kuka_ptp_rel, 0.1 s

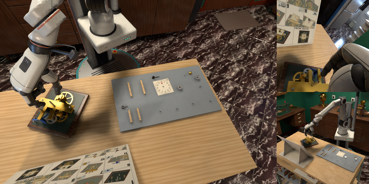R joints 39 5 111 -47 42 47, 474 -419 130, 1 -3 -100, 29 -96 3, 26, tips 21 33 177, 21 100 178, 9 61 100, -14 57 86, -31 56 79. Torso joints 391. Base. Camera 870 -300 661, -38 30 -87, 55 83 5

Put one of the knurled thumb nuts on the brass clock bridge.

PTP_REL {A1 0.05, A2 -0.04, A3 -0.03, A4 0.08, A5 0.04, A6 -0.15}
GRIP(25.8)
SET_middle({middle_x -0.4, middle_y 0.2, middle_z 1.3})
SET_ring({ring_x 0.0, ring_y 0.8, ring_z 1.8})
